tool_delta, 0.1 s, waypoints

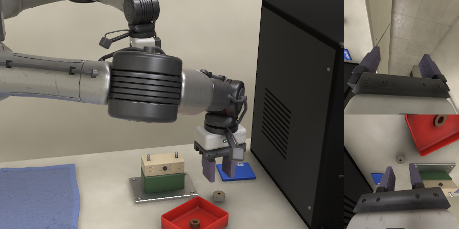R 104 577 976, 0 100 0, -92 0 -40, 36. L -75 489 1341, 0 100 0, -23 0 97, 94. Camera 650, 0 42 91, 100 -1 0

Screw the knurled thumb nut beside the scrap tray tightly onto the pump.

R504499515501500482500 L500500500500500500500
